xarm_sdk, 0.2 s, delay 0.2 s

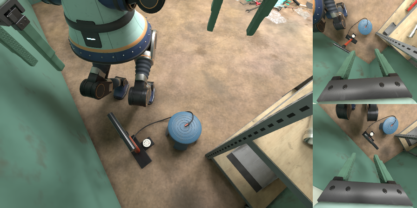R 403 82 893, -2 1 -100, 3 100 1, 56. L 292 441 939, 0 0 -100, 1 100 0, 60. Camera 566 363 1117, -44 -12 -89, -21 98 -3
right.set_servo_cartesian([403.2, 82.4, 893.4, 179.5, -1.1, 178.4])
right.set_gripper_position(594)
left.set_servo_cartesian([292.2, 440.9, 938.9, 180.0, 0.1, 179.3])
left.set_gripper_position(641)

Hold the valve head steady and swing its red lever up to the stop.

right.set_servo_cartesian([400.1, 127.3, 833.8, 175.9, -10.0, 168.1])
right.set_gripper_position(0)
left.set_servo_cartesian([273.5, 450.1, 857.8, 180.6, 1.5, 173.4])
left.set_gripper_position(386)
